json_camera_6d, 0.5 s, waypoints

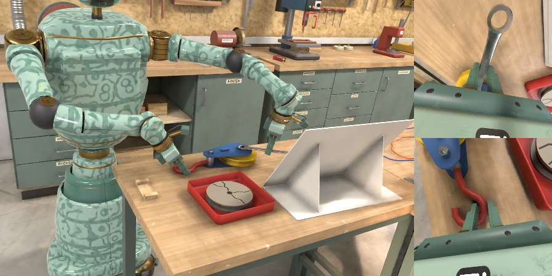R -74 107 1266, 50 68 53, 35 40 -85, 21. L 223 43 1357, -23 86 46, -32 38 -87, 17. Base. Camera 622, 8 -91 -40
{"right": {"position": [-0.074, 0.107, 1.266], "rotation": [0.793, -0.608, 0.042, 0.352, 0.402, -0.845], "gripper": 0.021}, "left": {"position": [0.223, 0.043, 1.357], "rotation": [0.920, 0.345, -0.186, -0.318, 0.378, -0.870], "gripper": 0.017}, "base": [0.000, 0.000, 0.000]}

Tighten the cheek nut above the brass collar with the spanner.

{"right": {"position": [-0.076, 0.108, 1.267], "rotation": [0.786, -0.615, 0.059, 0.374, 0.397, -0.838], "gripper": 0.000}, "left": {"position": [0.212, 0.043, 1.352], "rotation": [0.904, 0.365, -0.223, -0.361, 0.372, -0.855], "gripper": 0.000}, "base": [0.000, 0.000, 0.000]}
